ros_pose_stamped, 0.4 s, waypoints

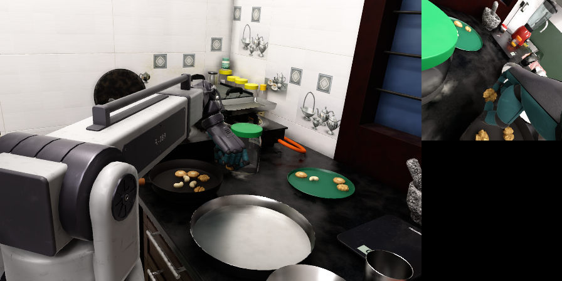R 529 324 897, 0 4 -100, 40 -91 -4, 10, tips 17 26 104, 17 69 105, 7 32 73, -8 29 67, -17 31 59. Base. Camera 18 -405 1319, 48 80 -35, 86 -50 5
pose: {position: {x: 0.5293, y: 0.3238, z: 0.8970}, orientation: {x: -0.978, y: -0.206, z: -0.003, w: 0.020}}
gripper: {position: 0.0099}
thumb: {thumb_x: 0.0174, thumb_y: 0.0258, thumb_z: 0.1042}
index: {index_x: 0.0173, index_y: 0.0690, index_z: 0.1051}
middle: {middle_x: 0.0067, middle_y: 0.0324, middle_z: 0.0734}
ring: {ring_x: -0.0080, ring_y: 0.0285, ring_z: 0.0673}
little: {little_x: -0.0167, little_y: 0.0311, little_z: 0.0590}
base: {forward: 0.0000, left: 0.0000, turn_left: 0.000}

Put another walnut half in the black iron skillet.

pose: {position: {x: 0.4149, y: 0.3425, z: 0.8860}, orientation: {x: -0.983, y: -0.182, z: -0.001, w: -0.024}}
gripper: {position: 0.0000}
thumb: {thumb_x: 0.0173, thumb_y: 0.0300, thumb_z: 0.1023}
index: {index_x: 0.0184, index_y: 0.0642, index_z: 0.1031}
middle: {middle_x: 0.0067, middle_y: 0.0321, middle_z: 0.0741}
ring: {ring_x: -0.0082, ring_y: 0.0284, ring_z: 0.0665}
little: {little_x: -0.0163, little_y: 0.0313, little_z: 0.0604}
base: {forward: 0.0000, left: -0.0001, turn_left: 0.000}
